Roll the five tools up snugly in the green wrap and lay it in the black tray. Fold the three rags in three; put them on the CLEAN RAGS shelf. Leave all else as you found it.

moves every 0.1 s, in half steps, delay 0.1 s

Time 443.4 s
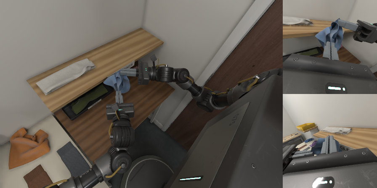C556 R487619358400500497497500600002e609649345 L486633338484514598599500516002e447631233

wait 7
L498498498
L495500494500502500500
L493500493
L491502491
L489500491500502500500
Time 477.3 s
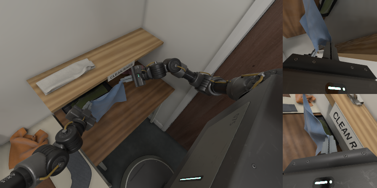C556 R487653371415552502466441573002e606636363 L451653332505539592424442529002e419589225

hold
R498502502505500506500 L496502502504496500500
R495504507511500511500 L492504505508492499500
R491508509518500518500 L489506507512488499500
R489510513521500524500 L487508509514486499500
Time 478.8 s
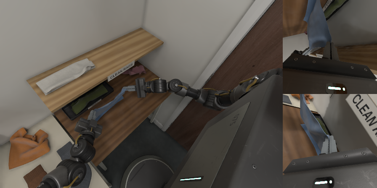C556 R492669368407536510478425562002e617647345 L455668327494532595417446513002e427608223

R526536477496500496500 L526536477493502495500
R526536477495500494500 L526536475495500494500
R526536477495500494500 L526536475495500494500
R526536477495500494500 L526536475495502494500
R526536477495500494500 L526534477493502495500
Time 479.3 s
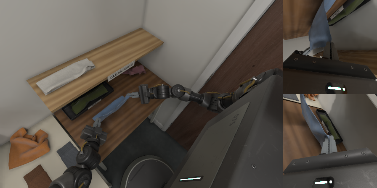C556 R499679362409540508475429566002e623648339 L462679321497537593414451517002e429614220

R526538477495500494500 L526536477493500495500
R526538475496500496500 L526536477493500495500
R526538475496500496500 L526538475493502495500
R526536477495500494500 L524536477495502494500e510516499
R526536477495500494500 L526538475495502494500e512516501
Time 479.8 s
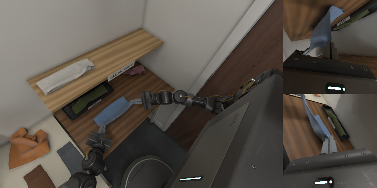C556 R505688356410544506472433568002e628648335 L468688315500542591412456520002e432619219

R526536477495500494500 L526536477493500495500e512518499
R526536477495500494500 L526536477493500495500
R526536475495500494500 L526536475493500495500
R528534475495500494500 L527534473493502495500
R528532475493500493500 L527532473493502493500
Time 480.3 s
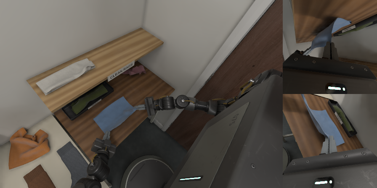C556 R511696351412548505469436571002e631649332 L474696309502546589411461523002e435623218

R530532475493500493500 L529532473493502493500e512518485
R529532473493500491500 L529532473493502493500e516522476
R529532473493500491500 L529532473493502493500e516522476
R529532473491500491500 L529530473493502493500
R529532473491498493500 L529530473491502493500
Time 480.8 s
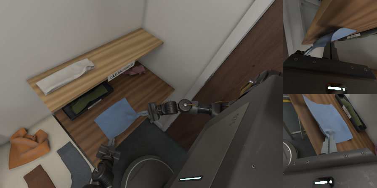C556 R519705343416555501464444575002e636648328 L482705302507552585409469527002e439629213

R529532473493498493500 L529532473491502493500
R529532473493500493500 L530532475493502493500
R528530475493500493500 L528528475493502495500
R522522480495500494500 L522524480495502494500
R517516486495500494500 L514518484496500496500
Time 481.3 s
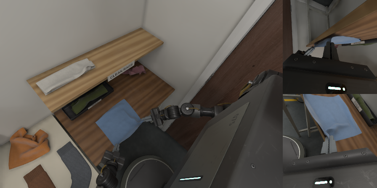C556 R525712338419559498461450577002e638648325 L488712296511556582408475529002e441631211

R511512491 L511512491
L506506495
R502502498
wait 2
R502502502 L500502500
R504504504 L500504500
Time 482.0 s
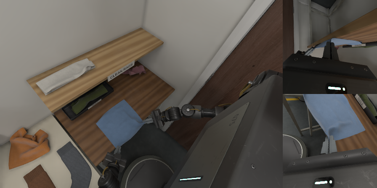C556 R527714336420561497460452578002e639647324 L490714294511557581408476530002e443633211

R505506506 L500506500
R505504506 L500506500
R505504506 L500508500
R505504506 L500506500
hold
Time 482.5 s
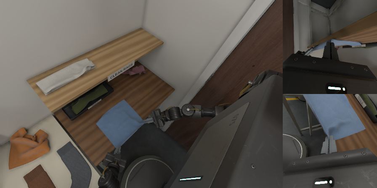C556 R528715337420560497460452578002e639647325 L490715294511557581408476530002e444634211

hold
hold
R500500500500500500510 L500502498500500500510
R500500500500500500505 L500502498500500500506
R502500500500500500512 L500500498500500500513
R502498500 L500498498
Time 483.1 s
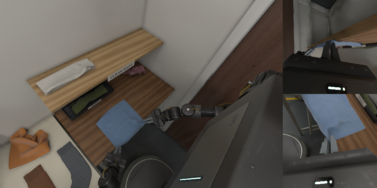C556 R529716337420560497460452578012e639647325 L490716294512557581408476530012e444634211

R506496501500500500512 L500496496500500500517
R508492501 L499492492
R516488500500500500504 L498488484500500500504
R524480500 L497482474
R528476501498500496500 L493478469498500498500
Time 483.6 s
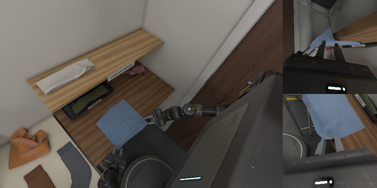C556 R530714338420561497460452578028e641646325 L490714293512557581408476530028e443633209

R527474505495500492500 L493476473494502499500e477476470
R515478509491500487500 L491478487486504497500e472468483
R499484512484498478500 L488482505478506496500
R486488516479498472503 L488486515473508495503
R482490520479498470500 L486488520471508495500
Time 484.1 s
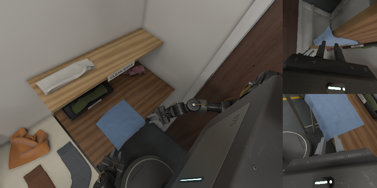C556 R535708339428569491455464582028e643641335 L487709288515565574408482535028e435624208

R482492518479500470500 L486490520471508495500
R484492516481500470500 L486488520469508495500
R486492516481498472500 L488488517471506495500
R487492513483498474500 L488490515474506497500
R491494511486498479500 L491494511479504496500
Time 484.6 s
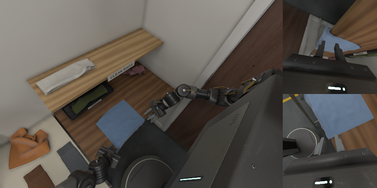C556 R531706343445581479450487585031e630641348 L484706293521579557410494543031e429614219

R493494507490498485500 L493494509486504497500
R496496504493500491500 L496496504490502499500
hold
hold
hold
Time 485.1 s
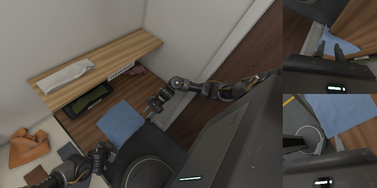C556 R530705345455585473449500586031e621640354 L483705295524585547411500545031e428609227

L500500500
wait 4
R496504500502498498500 L498504504498504500500
R490510501502496498500 L497510510498506502500
R484516504502492496500 L494516519494510503500
R480520504504492496500 L492522523492512505500
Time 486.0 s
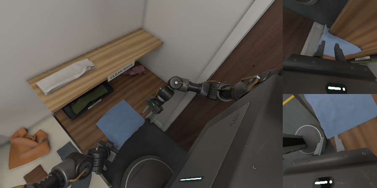C556 R529706345456585473448500585031e620640355 L483706296525585546412500547031e428608228

R481522506504490496500 L493522527492514505500
R480522504504490496500 L495524525492514505500
R480524504504492496500 L495524525492512505500
R480526502504492496500 L494524523492510505500
R484526502504494496500 L496524517494508503500
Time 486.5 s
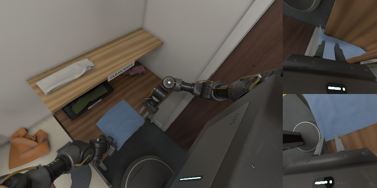C556 R524712346461588471441500581031e610642356 L481712302526589537418500557031e432608239

R490522501 L497522510
R494518499502498498500 L501518506498502502500
R498512500 L502512504
hold
R500502500 L500504500
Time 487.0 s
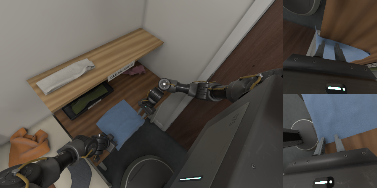C556 R521717347464589472438500579031e605643355 L481717305526591534420500560031e436610244

hold
hold
R500500500500500500497 L500498500500502500497
hold
L500500500500500500500
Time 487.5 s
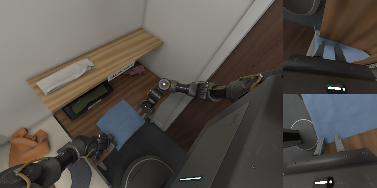C556 R521717347464589472438500579031e605643355 L481717305526591534420500560029e436611244

hold
hold
hold
L500500498500500500503
R500500500500500500503 L500500500500500500503
R500502500 L500502500500500500503
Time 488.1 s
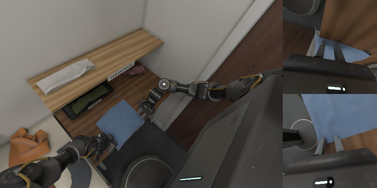C556 R521717347464589472438500579031e605643355 L480717305526591534420500560031e436611244

R500504498 L502502502500500500497
R498504498500500500497 L502502502
L500502502500500500497
R500504498500500500497
R500504498 L500504500
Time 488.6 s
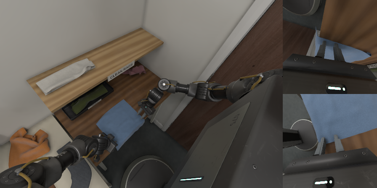C556 R521717347464589472438500579026e605643355 L481718305526591534420500560025e436611245

hold
R500504498500500498496 L500504500500500500497
hold
hold
R500506498
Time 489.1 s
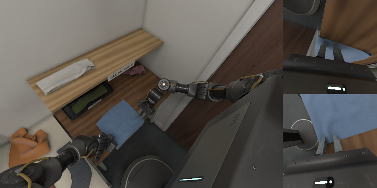C556 R521717346464589472438500579022e604643355 L481718305526591534420500560023e436611245

R500506500500500500496 L500504500500500500496
hold
hold
R500504500
R500504500500500500496 L500504500500500500496
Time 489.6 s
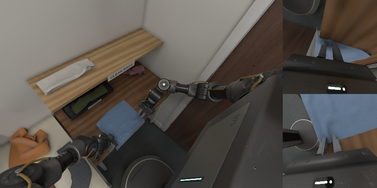C556 R521717347464589472438500579019e604643355 L481718305526590534420500560019e436611244

hold
hold
hold
R500506498500500498492 L498504500498500500492
R500506498500500498492 L498504500498500500492
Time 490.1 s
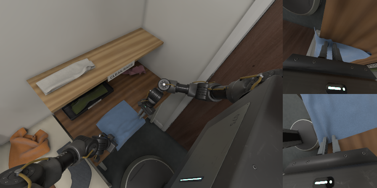C556 R521717347464589472438500579009e605643355 L481718305526590534420500560010e436611244

R502504498500500500495 L498504500500500500495
hold
hold
R500506500
hold
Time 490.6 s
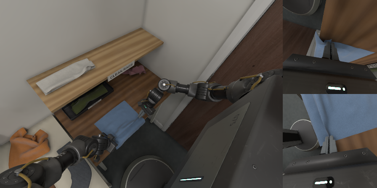C556 R521717346464589472438500579002e605643355 L481718305526590534420500560002e436611244

hold
hold
L500506500
R500504500
L498504500
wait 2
R496488502504498502500 L494488503502500504500
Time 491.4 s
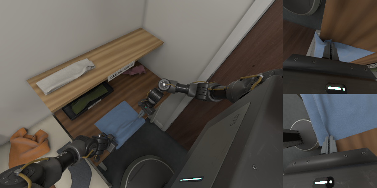C556 R521717346464589472438500579002e605643355 L481718305526590534420500560002e436611244

R491468507509498507500 L491468507507502507500
R485442514513500513500 L485442514511502513500
R482426516516500516500 L483424514516502516500
R480414518518498520500 L482414516518502518500
R480416518520498520500 L480416516518502518500
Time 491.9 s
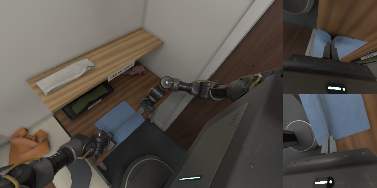C556 R518707349458588479438489578002e609641357 L478708307519589540421490561002e432605243

R478414518520498520500 L478416518518504518500
R476416519520498520500 L478416518518504518500
R474416521520500520500 L476416519520504518500
R472416521522500522500 L476416519520504520500e478454486
R470416521522500522500 L472416521520504520500e483454490
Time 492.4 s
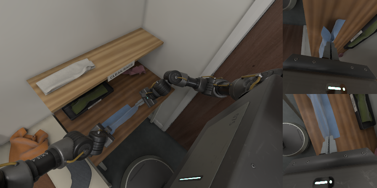C556 R512686354443582494441465573002e614637360 L473686311507584554426468559002e425594239

R470416523523500524500 L468416523520504522500e485458488
R468416525523502524500 L468418525522506522500e484464480
R466418526525502524500 L468418525523506524500
R466418524525502524500 L468418525523506524500
R466416524525500524500 L466416526523506524500
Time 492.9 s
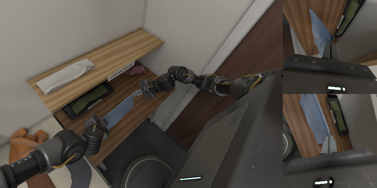C556 R504663360427567511452438562002e615636362 L465663318494571570439442553002e420582234

R468416523523500524500 L468416523520504522500
R468414523523502524500 L470414523520504522500
R474414519520502522500 L474414521518504518500e490464481
R478412516518502518500 L478414518516502516500e491458487
R483410514516502516500 L483410514514500515500e493452493
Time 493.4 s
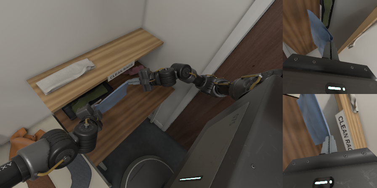C556 R497644365417551522465421550002e613637361 L458644323486558580452425545002e418576229

R485410512514502515500 L487412513511500513500e496450496
R487412511511502513500 L487412513511500511500e498440500
R487412511511502513500 L487410513511500511500
R487412511513502513500 L489412511511500511500
R487410511513500513500 L489410511509500511500
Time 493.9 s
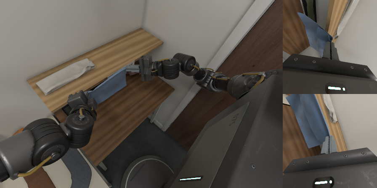C556 R493622369412537529476412541002e607631368 L454621327480547586461416537002e417562228

R487412511513500513500 L489414511509500511500e508430501
R487412513511502513500 L488412515509500511500e512426503
R484416522511502513500 L484416524509500509500e514430503
R481422530511502511500 L481422532507500507500e517434506
R480434536509502509500 L480436536e517446510
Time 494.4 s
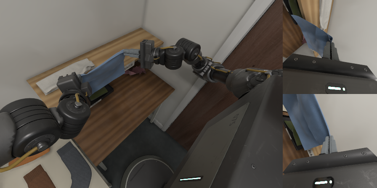C556 R490600372409524533487406531002e599621378 L451599330477537590469410529002e419545228

R482448536507502507500 L482450536
R485466530507502505500 L485466530
R490476521504502504500 L490476521
R495486511 L495486511
hold
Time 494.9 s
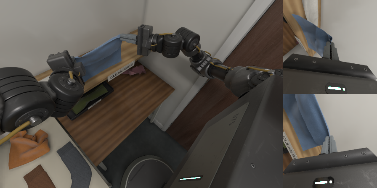C556 R485588380408517536492404525002e594617381 L447588339476536590470409528002e423535231

hold
hold
hold
hold
hold
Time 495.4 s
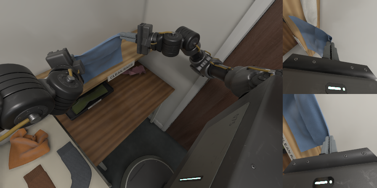C556 R485587381408517536493404525002e594616381 L447587339476536590470409528002e423535231

hold
hold
hold
L500500500
hold
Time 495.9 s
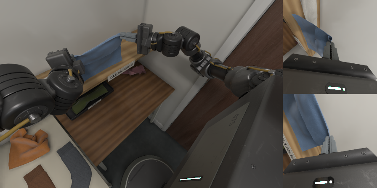C556 R485587381408517536492404525002e594616381 L447587339476536590470409528002e423535231

hold
hold
hold
hold
hold
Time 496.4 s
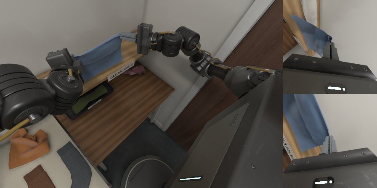C556 R485587381408517536492404525002e594616381 L447587339476536590470409528002e423535231

hold
hold
Re487516487
Re469534473
Re456546462
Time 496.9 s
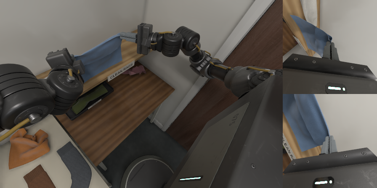C556 R485587381408517536492404525002e591619378 L447587339476536590470409528002e423535231

Re450546459
Re445540457
Re448532461
hold
hold
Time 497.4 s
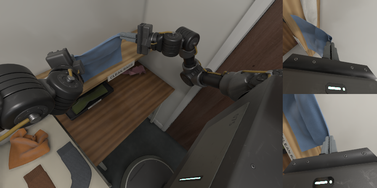C556 R485587381408517536493404525002e581628370 L446587339476536590470409528002e423535231

hold
hold
hold
hold
R505500510 L505500508
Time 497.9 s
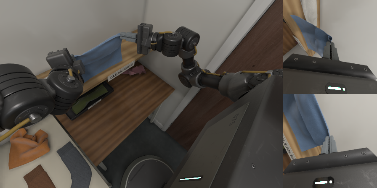C556 R485587381408517536492404525002e580628370 L447587339476536590470409528002e423535231

R512500521e523498508 L510500519
R520500534500502500500e542492516 L517500532502500502500
R525500544e546492515 L522500542
R527500547 L525502546
R527500547500502500500 L523502546502500500500
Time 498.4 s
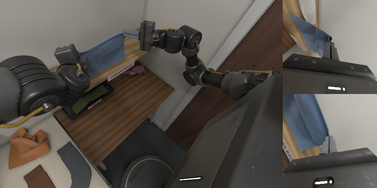C556 R489587388409517537492404526002e587627372 L450587346476535591471408527002e425535237

R525498548 L523500544
R523500546 L523498544504498502500
R525500548502502500500 L523498544
R527500549 L525500546
R525500550500504500500 L525502548502500500500
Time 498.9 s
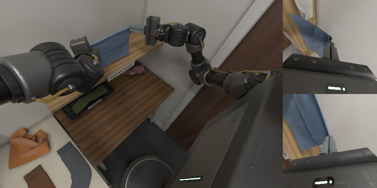C556 R495587400409517538492403525002e595626374 L456587357475533591471408525002e431536250

R523502548 L523504548
R519504548 L517504547502498502500e526506542
R517504549500502498500 L515504547e529506543
R513506551498504498500 L513506549502498500500e528510541
R511510551498504496500 L511510549502498498500
